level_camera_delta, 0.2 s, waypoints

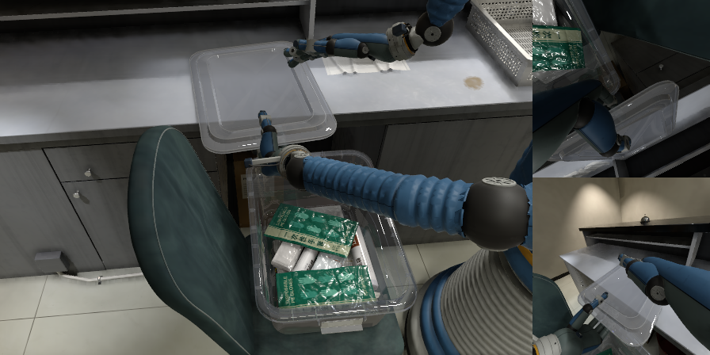R 129 664 947, -56 78 -30, -55 -7 83, 32, tips 92 165 119, 46 224 161, 7 222 182, -30 231 155. L -20 791 958, -23 -15 96, 3 -99 -15, 41, tips 26 -40 198, 37 -106 199, 7 -108 199, -22 -102 194. Camera 1584, -1 72 69, 100 1 0

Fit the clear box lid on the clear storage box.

R498497499497503502499t500500500i501504494m499500501r500499501 L500500500500500500493t500496500i500504500m500504500r500505500
